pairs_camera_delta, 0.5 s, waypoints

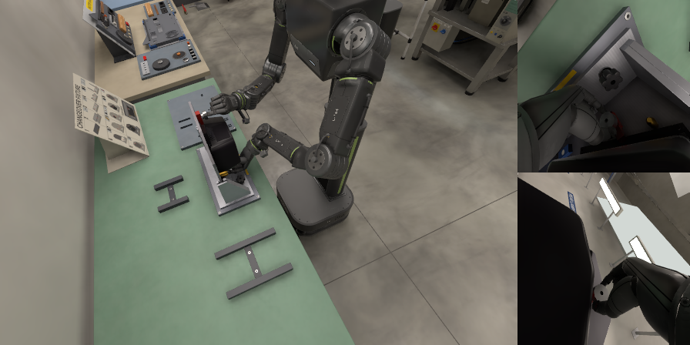R -172 -191 797, -92 37 -13, 19 15 -97, 14, tips 10 21 104, 13 57 105, 6 37 53, -8 34 48, -18 34 44. L -122 -16 933, -93 32 -19, -4 -60 -80, 13, tips 13 -21 104, 13 -57 105, 6 -37 54, -8 -33 49, -18 -33 44. Base. Camera 1701, -11 -57 -82

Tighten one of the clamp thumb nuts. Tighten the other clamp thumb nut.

R: position x=+1 y=-2 z=-1 rotation rx=+8.2 ry=-3.7 rz=+1.3 grip=+3 thumb thumb_x=+2 thumb_y=-3 thumb_z=+0 index index_x=+1 index_y=+0 index_z=+0 middle middle_x=+0 middle_y=-1 middle_z=+1 ring ring_x=+0 ring_y=+0 ring_z=+0 little little_x=+0 little_y=+0 little_z=+1 | L: position x=+1 y=-1 z=+0 rotation rx=+8.7 ry=-3.1 rz=+1.5 grip=+3 thumb thumb_x=+1 thumb_y=+3 thumb_z=+0 index index_x=+0 index_y=-1 index_z=+0 middle middle_x=+0 middle_y=+0 middle_z=+1 ring ring_x=+0 ring_y=+0 ring_z=+0 little little_x=+0 little_y=+0 little_z=+0 | base forward=+0 left=+0 turn_left=+0.0
